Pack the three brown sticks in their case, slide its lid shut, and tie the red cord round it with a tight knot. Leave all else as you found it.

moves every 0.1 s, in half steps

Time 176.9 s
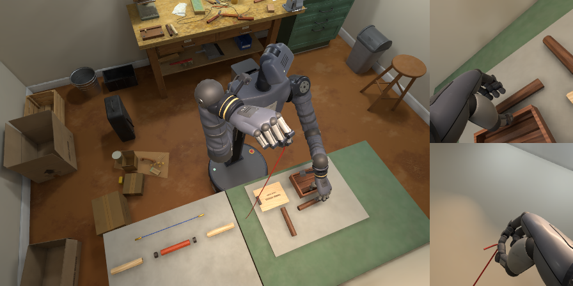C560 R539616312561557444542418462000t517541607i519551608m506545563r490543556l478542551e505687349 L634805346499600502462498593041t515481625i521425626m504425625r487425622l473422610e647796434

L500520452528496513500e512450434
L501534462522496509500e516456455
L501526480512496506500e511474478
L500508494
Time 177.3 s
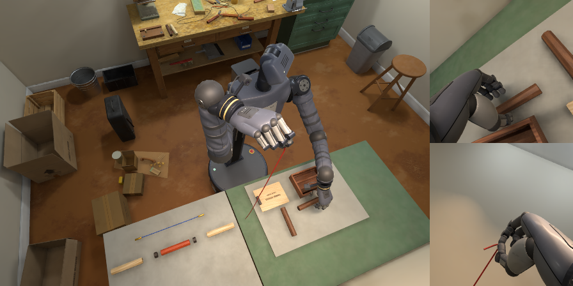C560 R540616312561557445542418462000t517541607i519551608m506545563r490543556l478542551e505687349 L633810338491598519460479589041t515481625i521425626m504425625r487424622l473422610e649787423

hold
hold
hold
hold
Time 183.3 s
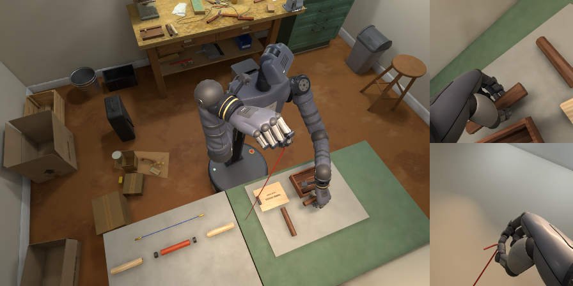C560 R539616312561557445542418462000t517541607i519551608m506545563r490543556l478542551e505687349 L631807339492598519465480591022t516471624i521434625m504435625r487436622l473436609e651786423

L515500519
L506500506506502502500t498477492r501505498
hold
L498498500
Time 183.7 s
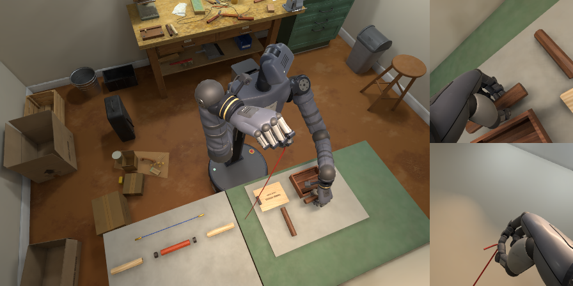C560 R540616312561557445542418462000t517541607i519551608m506545563r490543556l478542551e505687349 L632807341491597524467475591022t515471624i521434625m504434625r487436622l473436609e652784422

hold
hold
hold
hold
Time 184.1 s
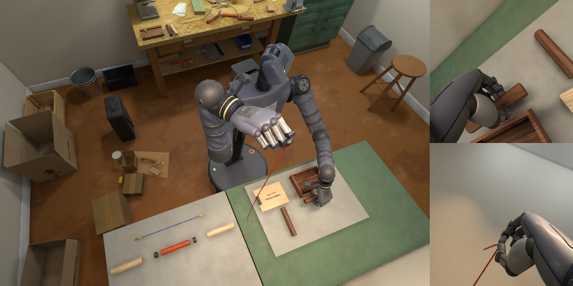C560 R540616312561557445542418462000t517541607i519551608m506545563r490543556l478542551e505687349 L632807341491597524467475591022t515471624i521434625m504434625r487436622l473436609e652785422

hold
hold
hold
hold
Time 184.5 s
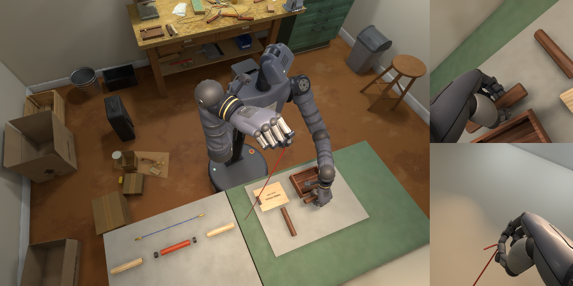C560 R539616312561557445542418462000t517541607i519551608m506545563r490543556l478542551e505687349 L632807341491597524467475591022t515471624i521434625m504434625r487436622l473436609e652785422

hold
hold
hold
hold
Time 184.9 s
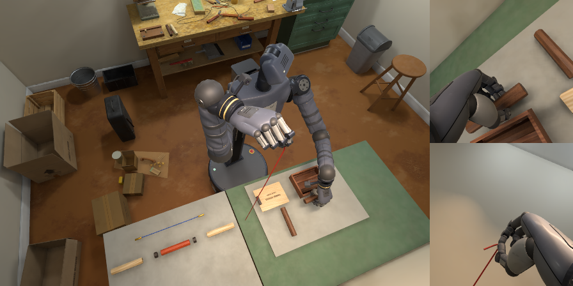C560 R540616312561557445542418462000t517541607i519551608m506545563r490543556l478542551e505687349 L632807341491597524467475591022t515471624i521434625m504434625r487436622l473436609e652785422

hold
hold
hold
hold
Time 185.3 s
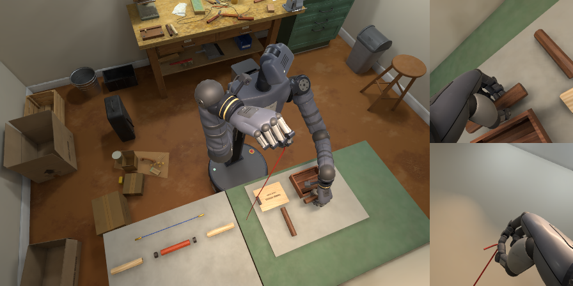C560 R540616312561557445542418462000t517541607i519551608m506545563r490543556l478542551e505687349 L632807341491597524467475591022t515471624i521434625m504434625r487436622l473436609e652785422

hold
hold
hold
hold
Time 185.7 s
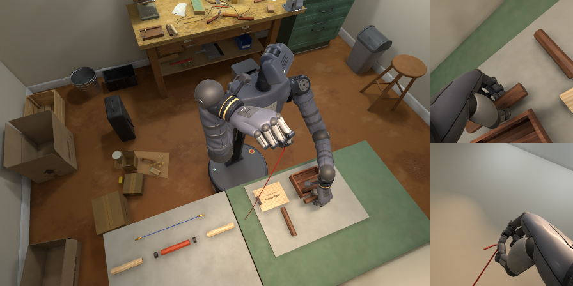C560 R540616312561557445542418462000t517541607i519551608m506545563r490543556l478542551e505687349 L632807341491597524467475591022t515471624i521434625m504434625r487436622l473436609e652785422

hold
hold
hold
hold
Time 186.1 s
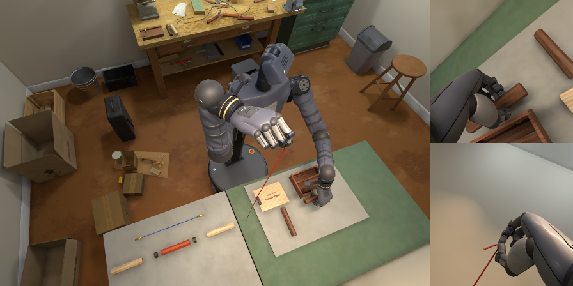C560 R540616312561557445542418462000t517541607i519551608m506545563r490543556l478542551e505687349 L632807341491597524467475591022t515471624i521434625m504434625r487436622l473436609e652785422

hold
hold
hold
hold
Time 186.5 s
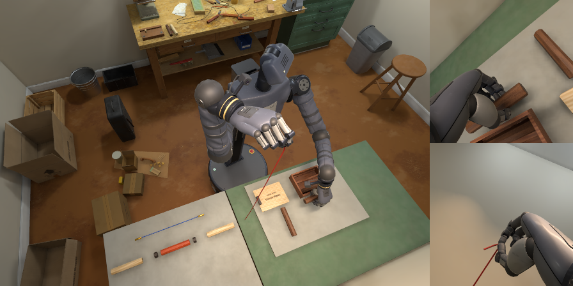C560 R540616312561557445542418462000t517541607i519551608m506545563r490543556l478542551e505687349 L632807341491597524467475591022t515471624i521434625m504434625r487436622l473436609e652785422

L497500542504502502500
L495500584510504506500e526518547
L494500602514506506500
L494502600514506506500e534510555
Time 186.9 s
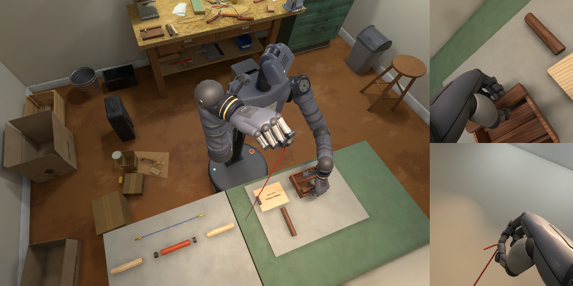C560 R540616312561557445542418462000t517541607i519551608m506545563r490543556l478542551e505687349 L631807355489595529470469590022t515471624i521434625m504434625r487436622l473436609e656788431

L493510594514506508500e552492556
L493518584514506506500e560476556
L496532554510502504500e546478542
L499546522e519496529
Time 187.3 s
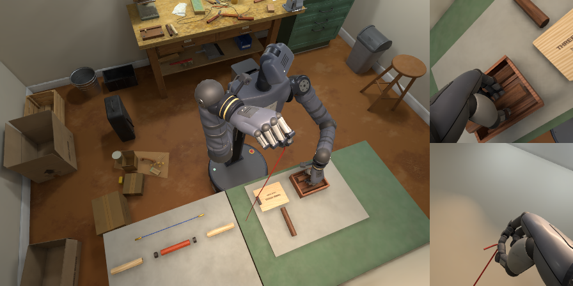C560 R540616312561557445542418462000t517541607i519551608m506545563r490543556l478542551e505687349 L630813373487592538474460588022t515471624i521434625m504434625r487436622l473436609e667785442

L500548506t498478492i500513496m500506498r501507497
L498540502t498483495i500510498m500504499r501505498
L500522502t499494498i500503499m500501499r500502499
L500506500t500501500i500499500m500499500r500499500l500499500
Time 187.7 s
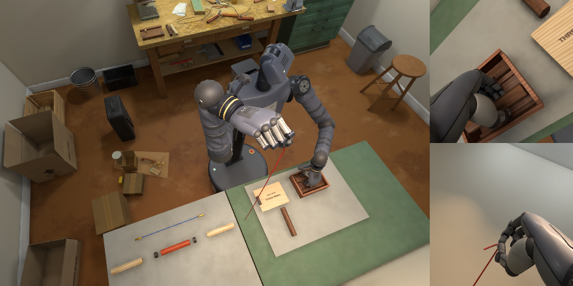C560 R539616312561557445542418462000t517541607i519551608m506545563r490543556l478542551e505687349 L630820373487591538474459588023t515472624i521434625m504434625r488435621l473436609e666787445

L500500500t500502500i500498500m500498500r500498500l500497500
Lt500502500i500497500m500497500r500497500l500496500
hold
Lm500499500
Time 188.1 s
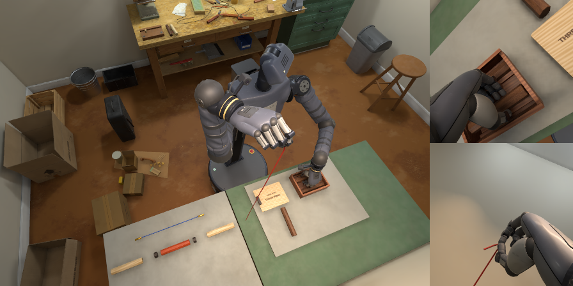C560 R539616312561557445542418462000t517541607i519551608m506545563r490543556l478542551e505687349 L630820373487591538474459588029t515474624i521431625m504431625r488432621l472432609e666787445

Li500501500
hold
hold
hold
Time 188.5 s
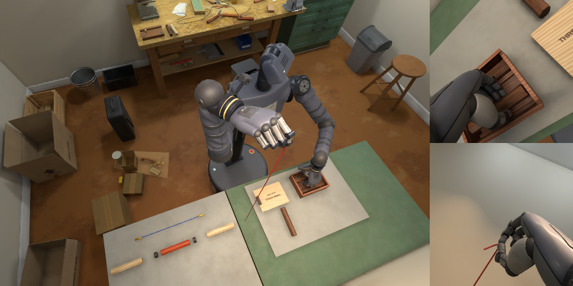C560 R540616312561557445542418462000t517541607i519551608m506545563r490543556l478542551e505687349 L630820373487591538474459588028t515474624i521432625m504431625r488432621l472432609e666787445

L502462494500502500500
L502428486498504500500t500505500i500496500m500496500r500494500l500495500
L491430472496516502500t500507500i500494500m500494500r500493500l500491500
L479456463494528504500
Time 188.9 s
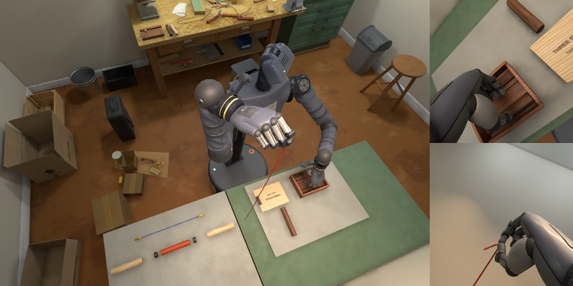C560 R540616312561557444542418462000t517541607i519551608m506545563r490543556l478542551e505687349 L628808369489592537482461590037t515479624i521428625m504427625r488427621l472426609e667783439

L475478459490534504500r500497500
L473492461490536504500l500498500
L475500461490536504500i500499500
L475500461490534504500
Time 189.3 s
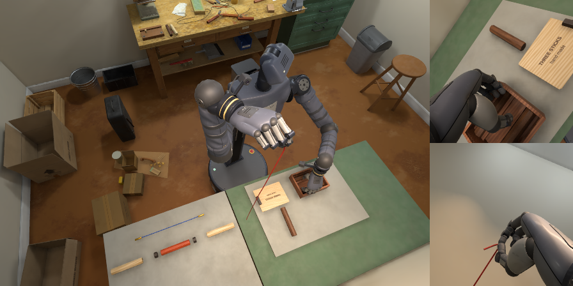C560 R540616312561557445542418462000t517541607i519551608m506545563r490543556l478542551e505687349 L623806360495594533508467594041t515481624i521426625m504425625r488425621l472423609e665781433

L475500461490534506500
L473498461490534506500
L475498461490534504500
L475498461490534504500
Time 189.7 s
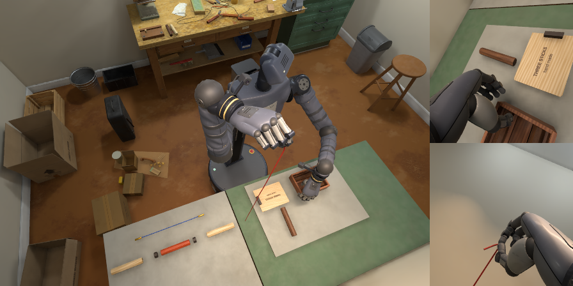C560 R539616312561557445542418462000t517541607i519551608m506545563r490543556l478542551e505687349 L617806351500596527533474591041t515481624i521425625m504425625r488425621l472423609e662780427

L475498461488534504500
L475498461488536504500
L475500461490536504500
L475500461490534504500
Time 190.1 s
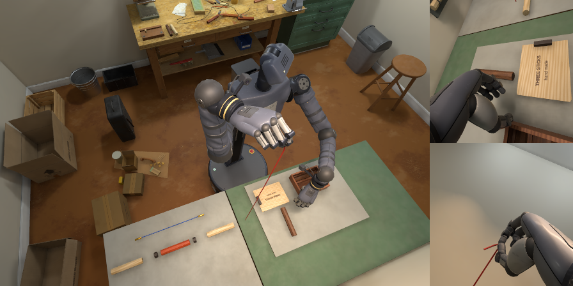C560 R540616312561557444542418462000t517541607i519551608m506545563r490543556l478542551e505687349 L612806342503598520558482580041t515481624i521425625m504425625r488425621l472423609e657778420

L475500463490534506500
L475498463490534506500
L475498461490534504500
L475500461490536504500
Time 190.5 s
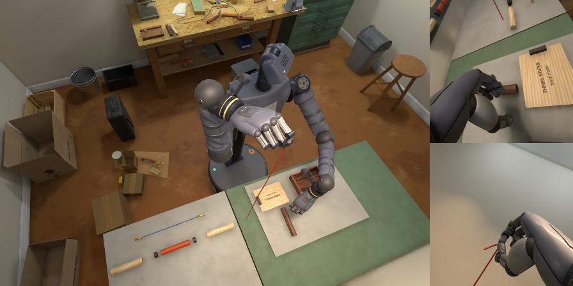C560 R540616312561557444542418462000t517541607i519551608m506545563r490543556l478542551e505687349 L606806333503599512577490563041t515481624i521425625m504425625r488425621l472423609e652775413

L475498461490536504500
L477500461490534504500
L477502461488534504500
L477508463490534504500
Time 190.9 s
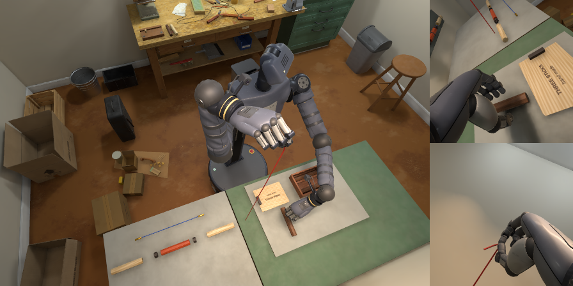C560 R539616312561557444542418462000t517541607i519551608m506545563r490543556l478542551e505687349 L601806324501600504591497541041t515481624i521425625m504425625r488425621l472423609e644770405

L479526469492530504500e465470467
L483542475492524502500e475472475
L491532484494514502500
hold
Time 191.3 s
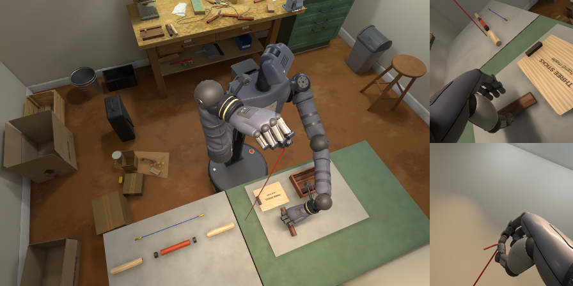C560 R539616312561557445542418462000t517541607i519551608m506545563r490543556l478542551e505687349 L598813319500600500596500527041t515481624i521425625m504425625r488425621l472423609e637765400

hold
hold
hold
hold
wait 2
